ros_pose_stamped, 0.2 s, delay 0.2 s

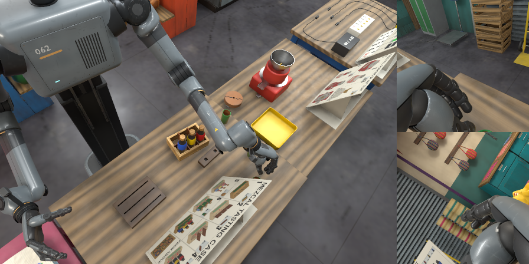R 460 -285 218, 60 79 14, 80 -60 0, 96, tips 17 -13 122, 29 106 123, 6 107 125, -18 107 121. L 682 373 130, 36 -17 -92, -41 -91 1, 12, tips 17 -33 124, 25 -61 124, 6 -61 124, -13 -40 66. Camera 748 -97 979, -35 38 -86, 63 78 8
right_pose: {position: {x: 0.4600, y: -0.2845, z: 0.2176}, orientation: {x: -0.588, y: -0.293, z: -0.676, w: 0.334}}
right_gripper: {position: 0.0960}
right_thumb: {thumb_x: 0.0169, thumb_y: -0.0127, thumb_z: 0.1219}
right_index: {index_x: 0.0291, index_y: 0.1060, index_z: 0.1235}
right_middle: {middle_x: 0.0056, middle_y: 0.1070, middle_z: 0.1246}
right_ring: {ring_x: -0.0180, ring_y: 0.1068, ring_z: 0.1211}
left_pose: {position: {x: 0.6818, y: 0.3725, z: 0.1302}, orientation: {x: 0.958, y: -0.204, z: 0.198, w: 0.047}}
left_gripper: {position: 0.0115}
left_thumb: {thumb_x: 0.0168, thumb_y: -0.0330, thumb_z: 0.1235}
left_index: {index_x: 0.0248, index_y: -0.0610, index_z: 0.1243}
left_middle: {middle_x: 0.0056, middle_y: -0.0609, middle_z: 0.1245}
left_ring: {ring_x: -0.0131, ring_y: -0.0400, ring_z: 0.0663}

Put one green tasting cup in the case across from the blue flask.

right_pose: {position: {x: 0.4594, y: -0.2841, z: 0.2179}, orientation: {x: -0.587, y: -0.294, z: -0.676, w: 0.335}}
right_thumb: {thumb_x: 0.0168, thumb_y: -0.0127, thumb_z: 0.1219}
right_index: {index_x: 0.0291, index_y: 0.1059, index_z: 0.1235}
left_pose: {position: {x: 0.6833, y: 0.3697, z: 0.1195}, orientation: {x: 0.958, y: -0.203, z: 0.197, w: 0.044}}
left_gripper: {position: 0.0119}
left_thumb: {thumb_x: 0.0168, thumb_y: -0.0331, thumb_z: 0.1235}
left_index: {index_x: 0.0248, index_y: -0.0610, index_z: 0.1242}
left_middle: {middle_x: 0.0056, middle_y: -0.0611, middle_z: 0.1246}
left_ring: {ring_x: -0.0133, ring_y: -0.0400, ring_z: 0.0658}
